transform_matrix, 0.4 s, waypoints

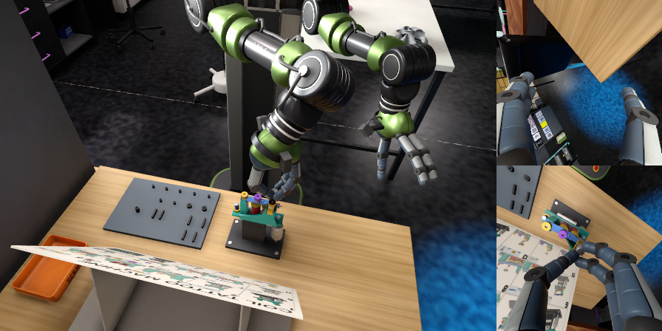R 551 138 1049, -3 4 -100, -53 84 5, 0, tips 0 -9 144, 12 13 146, -12 0 143. L 413 404 1008, 61 33 -72, -63 -34 -69, 126, tips 0 75 145, 12 -74 147, -12 -74 147. Base. Camera 952 165 1533, -68 -13 -72, -20 98 1
right matrix: -0.844 -0.535 -0.027 0.551 -0.536 0.843 0.043 0.138 0.000 0.050 -0.999 1.049; gripper: 0.000; thumb: 0.000 -0.009 0.144; index: 0.012 0.013 0.146; middle: -0.012 0.000 0.143
left matrix: 0.479 -0.632 0.609 0.413 -0.878 -0.343 0.334 0.404 -0.002 -0.695 -0.719 1.008; gripper: 0.126; thumb: 0.000 0.075 0.145; index: 0.012 -0.074 0.147; middle: -0.012 -0.074 0.147
base: 0.000 0.000 0.000

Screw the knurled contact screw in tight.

right matrix: -0.995 -0.100 -0.006 0.551 -0.100 0.994 0.050 0.136 0.001 0.050 -0.999 1.050; thumb: 0.000 0.013 0.132; index: 0.012 -0.009 0.137; middle: -0.012 -0.010 0.138
left matrix: 0.476 -0.635 0.608 0.413 -0.879 -0.340 0.333 0.404 -0.005 -0.693 -0.721 1.008
